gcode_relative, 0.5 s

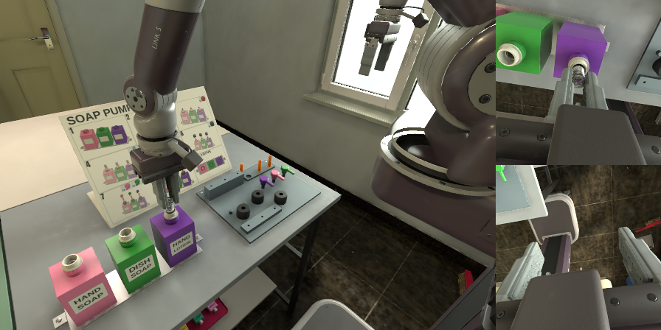R 348 -275 362, 0 0 -100, 0 -100 0, 94. L 429 375 163, 0 1 -100, -1 -100 -1, 16. Base. Camera 35 536 519, 59 -59 -55, -68 -73 5

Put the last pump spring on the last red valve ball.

T2 G91 G1 X0.6 Y0.3 Z-21.9 A0.0 B0.0 C0.0 S13.5
